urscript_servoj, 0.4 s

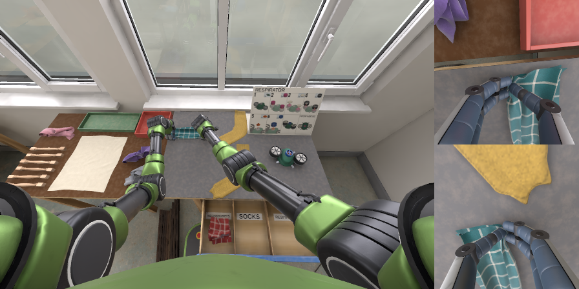R joints -30 43 36 -30 -49 -130, 683 77 777, 0 0 -100, -99 11 0, 0, tips 0 -9 144, 12 2 146, -12 3 147. L joints 9 25 66 16 -54 154, 683 291 776, 0 0 -100, 98 -20 0, 0, tips 0 12 144, 12 0 145, -12 -1 146. Torso joints 609. Base. Head 0 57. Camera 102 1 1601, 54 0 -84, 0 -100 0
servoj([-0.5210, 0.7508, 0.6311, -0.5285, -0.8574, -2.2640]) # right
rq_move(255) # right
set_thumb([0.000, -0.009, 0.144]) # right
set_index([0.012, 0.002, 0.146]) # right
set_middle([-0.012, 0.003, 0.147]) # right
servoj([0.1569, 0.4449, 1.1520, 0.2836, -0.9468, 2.6899]) # left
rq_move(255) # left
set_thumb([0.000, 0.012, 0.144]) # left
set_index([0.012, 0.000, 0.145]) # left
set_middle([-0.012, -0.001, 0.146]) # left
set_torso([0.609])
set_base([0.000, 0.000, 0.0000])
set_head([0.0017, 0.9992])

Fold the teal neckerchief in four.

servoj([-0.5278, 0.6975, 0.7791, -0.4935, -0.9305, -2.3423]) # right
set_thumb([0.000, 0.015, 0.130]) # right
set_index([0.012, -0.016, 0.136]) # right
set_middle([-0.012, -0.017, 0.135]) # right
servoj([0.1707, 0.4037, 1.2688, 0.2870, -1.0142, 2.7220]) # left
set_thumb([0.000, -0.010, 0.132]) # left
set_index([0.012, 0.017, 0.136]) # left
set_middle([-0.012, 0.017, 0.136]) # left
